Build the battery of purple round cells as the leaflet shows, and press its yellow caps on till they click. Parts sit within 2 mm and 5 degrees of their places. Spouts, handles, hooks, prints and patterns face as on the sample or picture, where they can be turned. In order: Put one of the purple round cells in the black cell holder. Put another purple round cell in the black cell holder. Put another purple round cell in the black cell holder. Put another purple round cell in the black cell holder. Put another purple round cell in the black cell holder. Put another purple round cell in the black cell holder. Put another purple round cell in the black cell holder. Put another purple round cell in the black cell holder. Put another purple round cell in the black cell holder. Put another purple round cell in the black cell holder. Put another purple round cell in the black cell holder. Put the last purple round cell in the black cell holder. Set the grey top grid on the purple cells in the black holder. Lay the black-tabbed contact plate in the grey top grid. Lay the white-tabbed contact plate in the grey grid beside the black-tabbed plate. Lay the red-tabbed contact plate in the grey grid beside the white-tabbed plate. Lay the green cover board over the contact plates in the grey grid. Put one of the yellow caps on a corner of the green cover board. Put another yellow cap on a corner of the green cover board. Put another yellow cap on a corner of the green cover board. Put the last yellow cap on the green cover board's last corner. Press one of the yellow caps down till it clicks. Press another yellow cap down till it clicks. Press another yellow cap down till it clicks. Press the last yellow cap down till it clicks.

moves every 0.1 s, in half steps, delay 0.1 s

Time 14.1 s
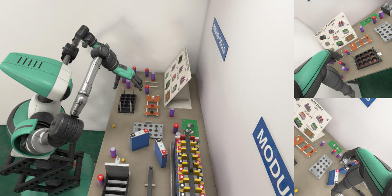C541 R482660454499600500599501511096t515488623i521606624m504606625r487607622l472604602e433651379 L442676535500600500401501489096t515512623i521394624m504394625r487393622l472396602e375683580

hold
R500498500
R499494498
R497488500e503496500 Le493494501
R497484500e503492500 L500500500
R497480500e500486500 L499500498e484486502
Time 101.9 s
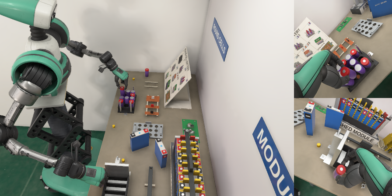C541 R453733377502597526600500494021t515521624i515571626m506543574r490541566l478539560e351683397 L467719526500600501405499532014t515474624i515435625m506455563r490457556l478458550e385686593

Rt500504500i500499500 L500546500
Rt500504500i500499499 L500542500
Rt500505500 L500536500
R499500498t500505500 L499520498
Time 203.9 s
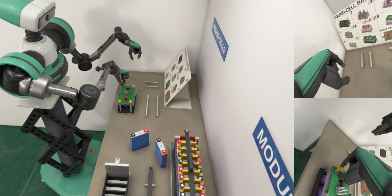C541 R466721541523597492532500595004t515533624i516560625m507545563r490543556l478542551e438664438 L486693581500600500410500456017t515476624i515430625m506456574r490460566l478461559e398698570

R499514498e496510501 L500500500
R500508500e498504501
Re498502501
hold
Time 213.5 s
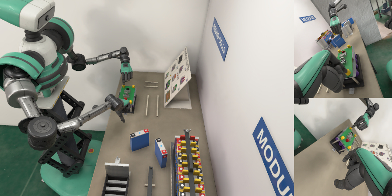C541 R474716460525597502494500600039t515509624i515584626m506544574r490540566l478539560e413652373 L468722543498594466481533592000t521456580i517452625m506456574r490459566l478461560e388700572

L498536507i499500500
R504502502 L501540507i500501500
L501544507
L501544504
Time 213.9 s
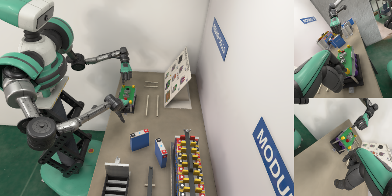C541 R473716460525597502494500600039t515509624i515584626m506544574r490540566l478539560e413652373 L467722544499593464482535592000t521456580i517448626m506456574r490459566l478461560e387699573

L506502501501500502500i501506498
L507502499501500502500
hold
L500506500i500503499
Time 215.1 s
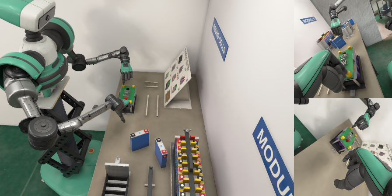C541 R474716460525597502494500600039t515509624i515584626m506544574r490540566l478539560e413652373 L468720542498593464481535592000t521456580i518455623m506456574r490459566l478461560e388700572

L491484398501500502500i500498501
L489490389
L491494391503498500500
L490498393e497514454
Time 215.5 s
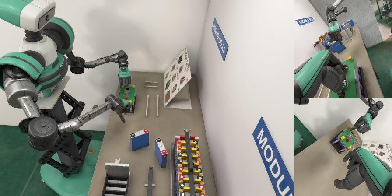C541 R474716460525597502494500600039t515509624i515584626m506544574r490540566l478539560e413652373 L467717520498594466481533592000t521456580i518452625m506456574r490459566l478461560e387702566

L491504411
L494510434500500500500
L496510462
hold
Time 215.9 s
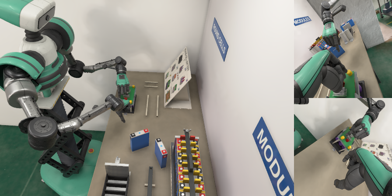C541 R474716460525597502494500600039t515509624i515584626m506544574r490540566l478539560e413652373 L465718503498594467481532593000t521456580i518452624m506456574r490459566l478461560e387704559

L499502498
hold
hold
hold
L500504500
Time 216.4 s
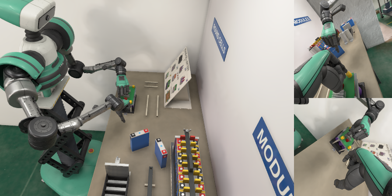C541 R474716460525597502494500600039t515509624i515584626m506544574r490540566l478539560e413652373 L465719503498594467481532593000t521456580i518452624m506456574r490459566l478461560e387705558

L503510500
L503512500
L500510500
L498512501
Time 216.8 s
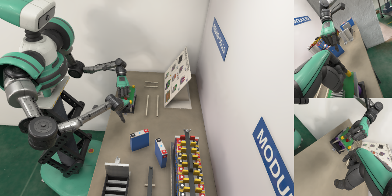C541 R474716460525597502494500600039t515509624i515584626m506544574r490540566l478539560e413652373 L466721503498594467481532593000t521456580i518452624m506456574r490459566l478461560e387705558

L498518504
L499522508
L497528510
L497534510i500502499
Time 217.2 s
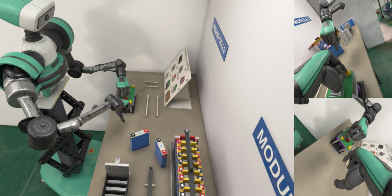C541 R474716460525597502494500600039t515509624i515584626m506544574r490540566l478539560e413652373 L465722503499594466481533592000t521456580i517450625m506456574r490459566l478461560e386705558

L499538508
L499542508i500504499
L504502499500500500500i500505499
Li500507498
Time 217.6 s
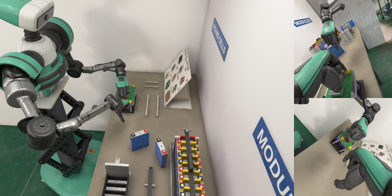C541 R473716460525597502494500600039t515509624i515584626m506544574r490540566l478539560e413652373 L465722504499593464481535592000t521456580i516445627m506456574r490459566l478461560e385704559

Li501507498
Li501506498
hold
L500504503
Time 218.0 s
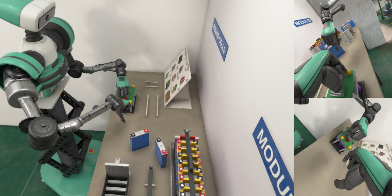C541 R474716460525597502494500600039t515509624i515584626m506544574r490540566l478539560e413652373 L466722503499593464481535592000t521456580i517452625m506456574r490459566l478461560e386705558

L501502502
L501500502
hold
Li500502499
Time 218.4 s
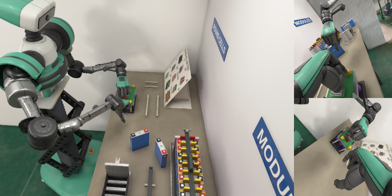C541 R474716460525597502494500600039t515509624i515584626m506544574r490540566l478539560e413652373 L466721504499593464481535592000t521456580i518454624m506456574r490459566l478461560e386705558

hold
hold
Li500501500
Li499498501
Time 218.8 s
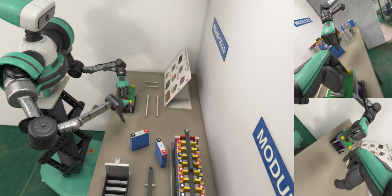C541 R474716460525597502494500600039t515509624i515584626m506544574r490540566l478539560e413652373 L466721504499594465481535592000t521457580i518456623m506456574r490459566l478461560e386705558

Li499500500
L510490500i499499500
L525478496501500502500i499499500
L552476492
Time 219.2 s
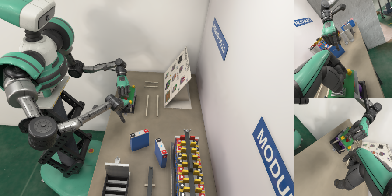C541 R474716460525597502494500600039t515509624i515584626m506544574r490540566l478539560e413652373 L467720504499594465481534592000t521456580i518455624m506456574r490459566l478461560e386705559

L574484488504500502500i500498501
L573498489504500502500
L554508491
L528510496i500498501
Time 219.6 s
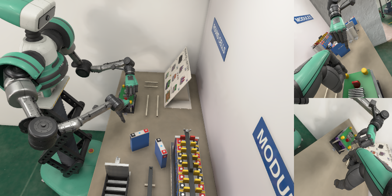C541 R474716460525597502494500600039t515509624i515584626m506544574r490540566l478539560e413652373 L480718502497594467481532593000t521456580i518453624m506456574r490459566l478461560e400702557

hold
hold
hold
L500506500
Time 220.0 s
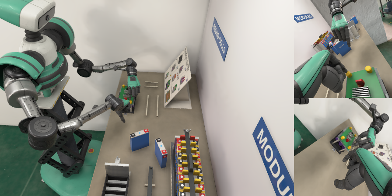C541 R474716460525597502494500600039t515509624i515584626m506544574r490540566l478539560e413652373 L482719502498594467481532593000t521456580i518453624m506456574r490459566l478461560e403701556

L501510502
L500512500
L500510500
L498512501
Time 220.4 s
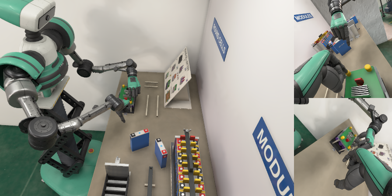C541 R474716460525597502494500600039t515509624i515584626m506544574r490540566l478539560e413652373 L482721502498594467481532593000t521456580i518453624m506456574r490459566l478461560e403701556

L499516506500498500500
L499522508i499499500
L499530508
L499534508i499500500
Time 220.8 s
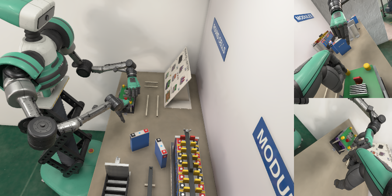C541 R474716460525597502494500600039t515509624i515584626m506544574r490540566l478539560e413652373 L482722502498594466480533592000t521456580i517451625m506456574r490459566l478461560e402701556

L500540510i500501500
L500542510504500502500
L502546509
L506502498501500502500
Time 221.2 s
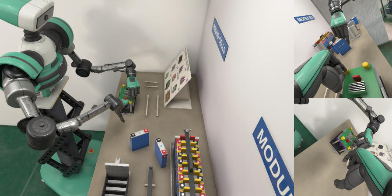C541 R473716460525597502494500600039t515509624i515584626m506544574r490540566l478539560e413652373 L481722503500593464481535592000t521456580i517447626m506456574r490459566l478461560e401701557

L508502497i500506498
Li501507498
Li500504499
Li500504499
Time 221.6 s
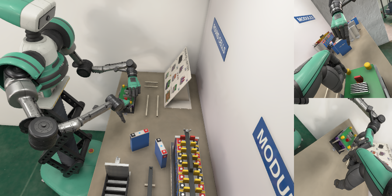C541 R475716460525597502494500600039t515509624i515584626m506544574r490540566l478539560e413652373 L483722503499593464481535592000t521456580i517452625m506456574r490459566l478461560e402702556

L498504501i500503499
L491496502
L478484502i500503499
L456476502
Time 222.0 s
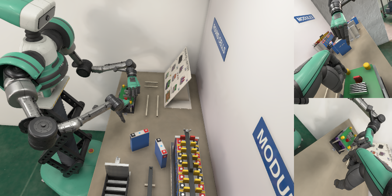C541 R474716460525597502494500600039t515509624i515584626m506544574r490540566l478539560e413652373 L481721503499594465480534592000t521456580i517454624m506456574r490459566l478461560e401702557

L429478500503500500500i500499500
L420490499504500502500i500498501
L436504499i500498501
L464510500i500498501
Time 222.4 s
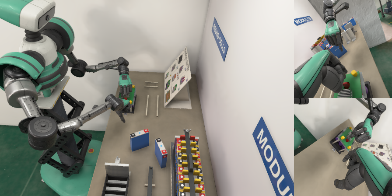C541 R474716460525597502494500600039t515509624i515584626m506544574r490540566l478539560e413652373 L470718503499594467480533592000t521456580i518454624m506456574r490459566l478461560e391704559

L487508500
hold
L500500500
hold
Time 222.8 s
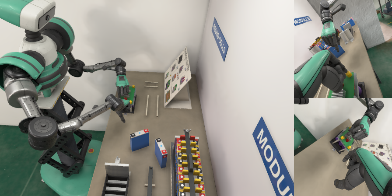C541 R474716460525597502494500600039t515509624i515584626m506544574r490540566l478539560e413652373 L465720503498594467480532593000t521456580i518453624m506456574r490459566l478461560e387704560

L500502500
L502504499500502500500
L502506499
L502508499
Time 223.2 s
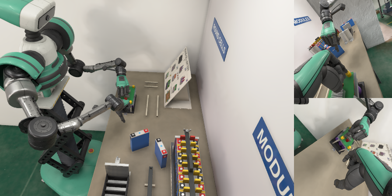C541 R474716460525597502494500600039t515509624i515584626m506544574r490540566l478539560e413652373 L465720503498594467481532593000t521456580i518453624m506456574r490459566l478461560e387704560

L500512500
L498516504
L498518507
L496526508i499500500
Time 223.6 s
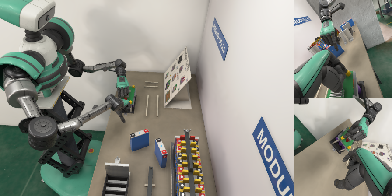C541 R474716460525597502494500600039t515509624i515584626m506544574r490540566l478539560e413652373 L465722503498594466481533593000t521456580i518452625m506456574r490459566l478461560e387704560

L499532508
L497536510
L499540508i500504499
L501544507505500504500i501506498
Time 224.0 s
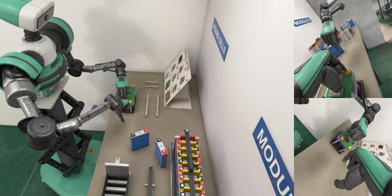C541 R474716460525597502494500600039t515509624i515584626m506544574r490540566l478539560e413652373 L465722504499594465482535592000t521456580i516447626m506456574r490459566l478461560e386704561

L502544506
L506502501500500500500
L506502498i502512496
Li502513496
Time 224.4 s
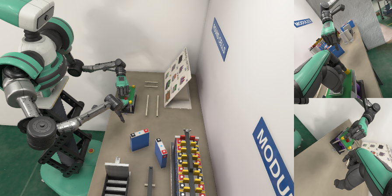C541 R474716460525597502494500600039t515509624i515584626m506544574r490540566l478539560e413652373 L465721504500593463482536592000t521456580i517449625m506456574r490459566l478461560e385704561

Li500505499
Li501505498
L498506501
L500502500
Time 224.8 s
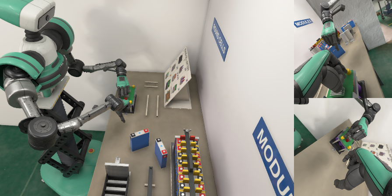C541 R474716460525597502494500600039t515509624i515584626m506544574r490540566l478539560e413652373 L466722504500593463482536592000t521456580i518455624m506456574r490459566l478461560e386704561

Li501505498
L500500500
Li500502499
hold
